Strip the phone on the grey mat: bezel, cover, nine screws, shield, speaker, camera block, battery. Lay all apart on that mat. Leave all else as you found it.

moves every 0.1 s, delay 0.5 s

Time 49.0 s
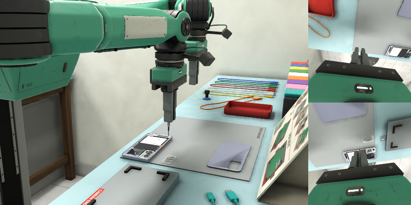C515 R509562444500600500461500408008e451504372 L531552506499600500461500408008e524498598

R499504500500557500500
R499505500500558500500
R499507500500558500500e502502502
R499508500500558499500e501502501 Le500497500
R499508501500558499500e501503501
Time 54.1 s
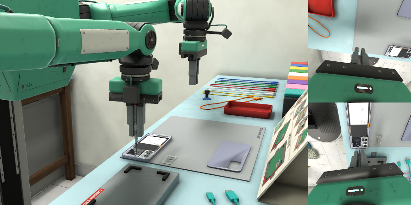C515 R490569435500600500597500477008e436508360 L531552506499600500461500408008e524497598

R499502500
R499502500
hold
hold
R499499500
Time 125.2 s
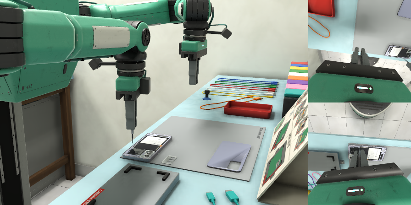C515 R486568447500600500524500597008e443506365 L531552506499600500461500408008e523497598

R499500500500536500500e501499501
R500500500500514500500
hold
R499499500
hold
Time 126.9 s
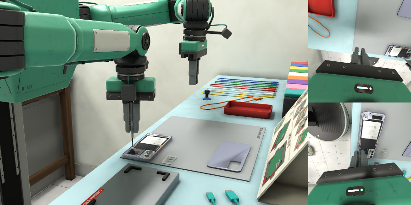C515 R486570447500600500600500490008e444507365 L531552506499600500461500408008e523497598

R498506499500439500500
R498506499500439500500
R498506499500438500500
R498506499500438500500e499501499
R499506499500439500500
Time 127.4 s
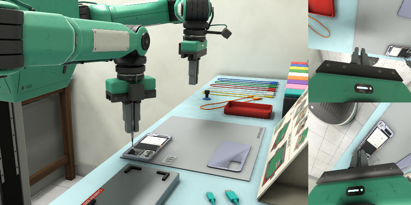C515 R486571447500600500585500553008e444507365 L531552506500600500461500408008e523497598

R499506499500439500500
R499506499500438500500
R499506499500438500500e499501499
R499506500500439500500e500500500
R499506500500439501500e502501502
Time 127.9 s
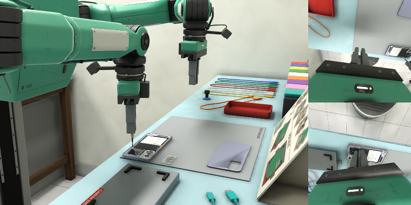C515 R486571446500600500493500600008e443506365 L531552506500600500461500408008e523497598

R499506500500438501500
R499506500500438501500
R499506500500439500500
R499506501500439500500e501502501
R499506501500438501500e501501500
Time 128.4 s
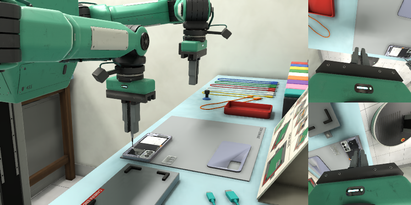C515 R486571446501600500409501541008e443505365 L531552506500600500461500408008e523498598

R499506501500438501500e501502500
R498506501500439501500e501503500
R498506501500439500500e501503501
R498506501499438500500e501503500
R498506501499438501500e502502501
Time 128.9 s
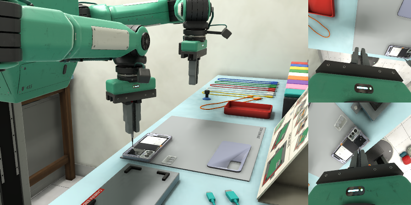C515 R487571446501600500422501438008e443505365 L531552506500600500461500408008e523497598

R498506501500439501500
R498506500500443501500
R498506500500463500500
R498506500500484500500
hold
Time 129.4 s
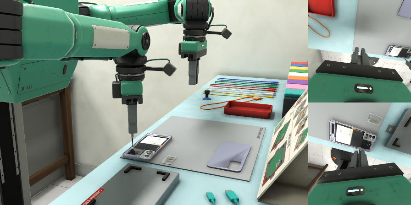C515 R487570447501600500519500402008e443504365 L531552506500600500461500408008e523498598

hold
R499500500
R499495500500504500500
R499494500500524500500
R499495500500546500500e501497501
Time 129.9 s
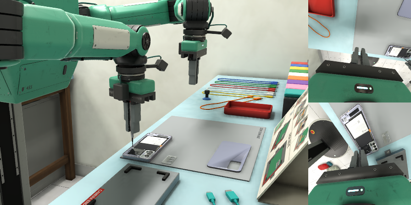C515 R487570447500600500575500434008e444504366 L531552506500600500461500408008e523498598

R499498500500558500500e501495501
R499498499500560500500
R499499499501560500500
R499498499501560500500
R498499499500561500500
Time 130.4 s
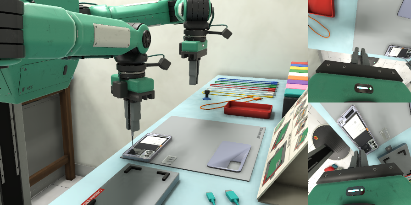C515 R487569447500600500558500419008e444504365 L531552506499600500461500408008e523498598

R498498499500561500500e499497499
R498498500500560500500
R499498500500560500500
R499499500500561500500
R498500500500561499500e500499500
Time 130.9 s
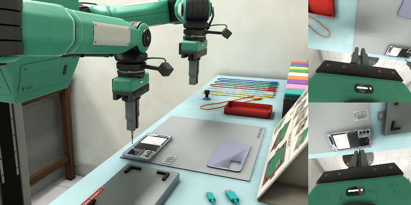C515 R487569446500600500456500410008e443503365 L531552506499600500461500408008e523498598

R498500500500560499500
R498499501501560500500
R498499501501561500500e500500500
R498499500500557500500
R499499500500536500500
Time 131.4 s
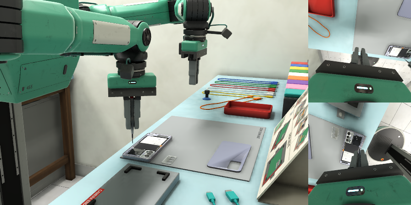C515 R487568446500600500400500497008e443502365 L531552506499600500461500408008e523497598

R499500500500514500500
hold
hold
hold
hold
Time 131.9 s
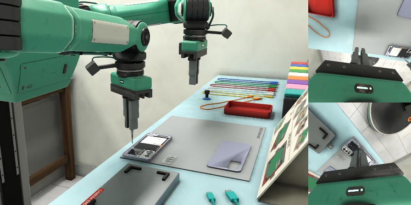C515 R486568446500600500446500584008e443501365 L531552506499600500461500408008e523497598

hold
R499502500
R499504500
R499505500
R499505500
R499505500500501500500
R499505499500497500500
R499505499500478500500
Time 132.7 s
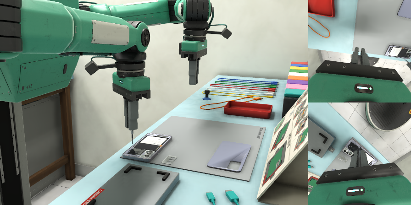C515 R486569446500600500450500587008e443502365 L531552506499600500461500408008e523497598

R499505499500457500500e500500500
R499505499500446500500
R500504499499444500500
R500504499499444500500
R500503500500444500500
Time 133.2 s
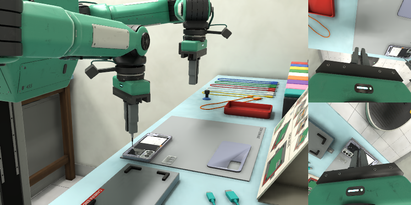C515 R486570446500600500449500586008e443503365 L531552506500600500461500408008e523497598

R500503500500443500500e501500501
R500503500500443500500
R499503500500443500500
R499503500500444500500
R499503500500444500500e501501501
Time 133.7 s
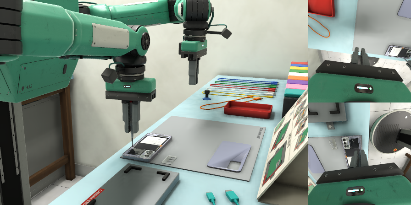C515 R486570446500600499403500526008e443503365 L531552506500600500461500408008e523497598

R499503501499443500500
R499503501499443500500
R499502501500445500500
R499499500500452500500e499499499
R499496500500462500500
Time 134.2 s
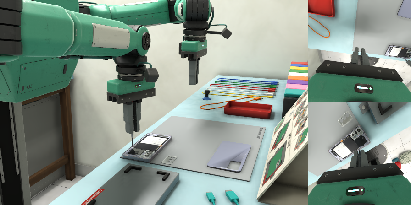C515 R487570446500600500433500426008e443503365 L531552506499600500461500408008e523497598

R498495501500478500500
hold
hold
hold
R501499499500524500500
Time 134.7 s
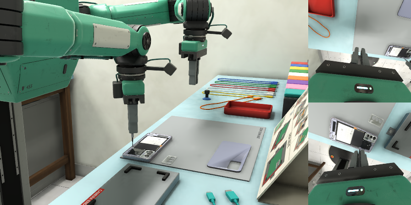C515 R487570446500600500522500402008e443502365 L531552506499600500461500408008e523497598

R502498498500549500500
R503496497500561500500e500498500
R504495496500561500500e501495502
R506495495500561500500e501495502
R507496495500561500500e500497500
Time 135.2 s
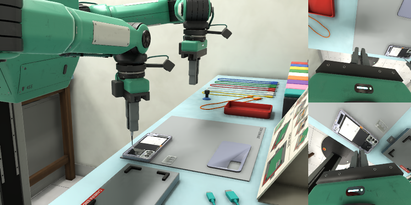C515 R487569447500600501540500409008e443501366 L531552506499600500461500408008e523497598

R507497495501562500500e499499499
R506499496501562500500
R505501496500562500500
R505502497500561500500e502500502
R503502498500561499500e500498500
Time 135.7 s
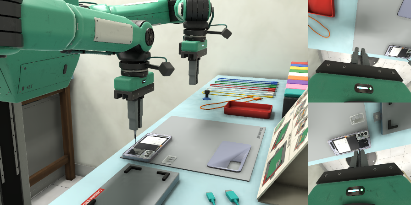C515 R489568445500600500446500416008e443500366 L531552506499600500461500408008e523497598

R502501499500562499500
R500499500500562500500
R499499500500562500500e501498501
R499499501500562500500
R499499501500561500500
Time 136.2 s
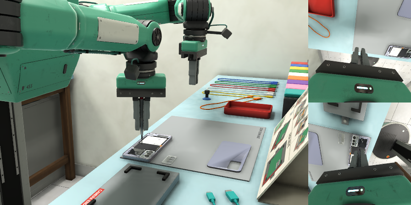C515 R493568443499600500401499511008e443500366 L531552506499600500461500408008e523497598

R499499501500561500500e502498502
R499500501500562500500
R499499501500562500500
R499499500500562500500e501497501
R500499500500562500500
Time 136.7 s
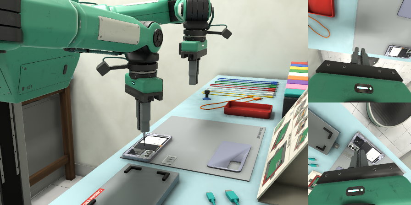C515 R493568443500600500466500594008e444499366 L531552506499600500461500408008e523497598

R500499501500562500500
R500500501500561500500e502498502
R500499500500557500500
R499499500500537500500
R499499500500515500500
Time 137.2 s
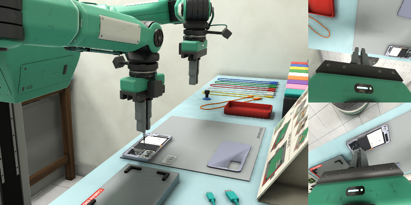C515 R493568443499600500568500573008e444497366 L531552506499600500461500408008e523497598

hold
hold
R499499500500500499500
hold
hold
